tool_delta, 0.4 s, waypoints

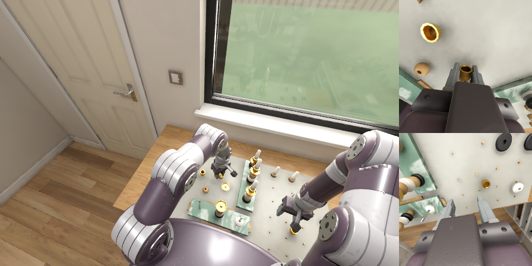R 372 753 211, 0 100 0, 92 0 -39, 54. L 113 858 458, 0 100 0, 87 1 49, 29. Base. Camera 906, 0 74 67, 100 0 0

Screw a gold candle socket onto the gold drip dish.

R500500500 L499499493500500466490 B500500500
